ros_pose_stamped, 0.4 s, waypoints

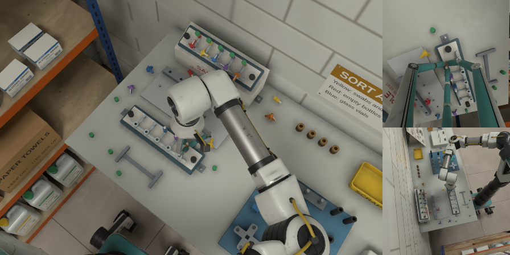R 472 -61 57, 0 1 -100, -57 82 0, 7, tips 0 -10 198, 10 3 199, -6 8 199. Base. Camera 191 -249 1006, 32 20 -92, 54 -84 0
pose: {position: {x: 0.4725, y: -0.0610, z: 0.0574}, orientation: {x: -0.301, y: 0.954, z: 0.003, w: 0.002}}
gripper: {position: 0.0073}
thumb: {thumb_x: 0.0000, thumb_y: -0.0099, thumb_z: 0.1984}
index: {index_x: 0.0100, index_y: 0.0026, index_z: 0.1992}
middle: {middle_x: -0.0063, middle_y: 0.0076, middle_z: 0.1985}
base: {forward: 0.0000, left: 0.0000, turn_left: 0.000}

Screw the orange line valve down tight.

pose: {position: {x: 0.4726, y: -0.0612, z: 0.0581}, orientation: {x: -0.300, y: 0.954, z: 0.003, w: 0.002}}
gripper: {position: 0.0141}
thumb: {thumb_x: 0.0000, thumb_y: -0.0141, thumb_z: 0.1987}
index: {index_x: 0.0140, index_y: 0.0043, index_z: 0.1993}
middle: {middle_x: -0.0084, middle_y: 0.0088, middle_z: 0.1989}
